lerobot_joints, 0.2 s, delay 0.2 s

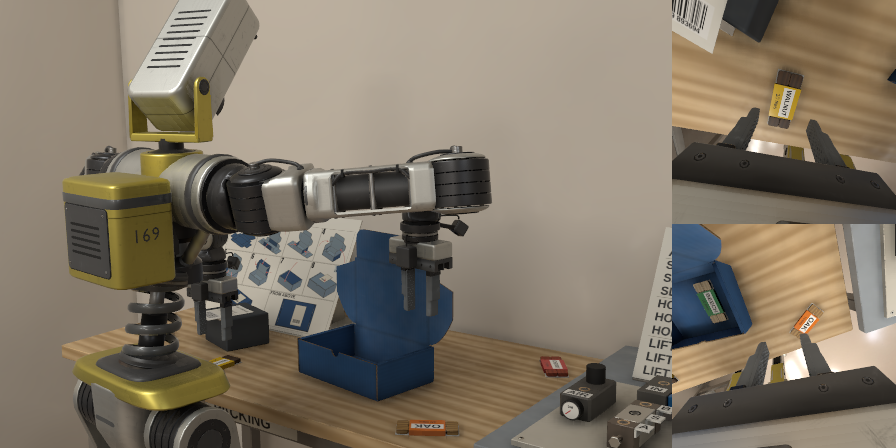R joints 102 61 -108 119 92 -81 59, 381 -246 203, 0 0 -100, -4 -100 0, 44. L joints 85 68 -119 133 64 -67 77, 280 248 80, 0 0 -100, 11 -99 0, 66. Torso joints 476. Base. Camera -778 -1269 617, 67 72 -17, 73 -69 -2
{"right_j1.pos": 102.0, "right_j2.pos": 61.0, "right_j3.pos": -107.9, "right_j4.pos": 118.9, "right_j5.pos": 91.5, "right_j6.pos": -80.7, "right_j7.pos": 59.3, "right_grip.pos": 40, "left_j1.pos": 84.6, "left_j2.pos": 67.5, "left_j3.pos": -119.1, "left_j4.pos": 132.5, "left_j5.pos": 64.2, "left_j6.pos": -67.0, "left_j7.pos": 77.3, "left_grip.pos": 60, "t1.pos": 476.2, "forward.pos": 0.0, "left.pos": 0.0, "turn_left.pos": 0.0}

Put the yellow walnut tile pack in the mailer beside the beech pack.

{"right_j1.pos": 102.0, "right_j2.pos": 61.0, "right_j3.pos": -107.9, "right_j4.pos": 118.9, "right_j5.pos": 91.5, "right_j6.pos": -80.7, "right_j7.pos": 59.3, "right_grip.pos": 40, "left_j1.pos": 76.8, "left_j2.pos": 63.3, "left_j3.pos": -121.7, "left_j4.pos": 125.4, "left_j5.pos": 56.6, "left_j6.pos": -60.0, "left_j7.pos": 79.5, "left_grip.pos": 60, "t1.pos": 476.3, "forward.pos": 0.0, "left.pos": 0.0, "turn_left.pos": 0.0}
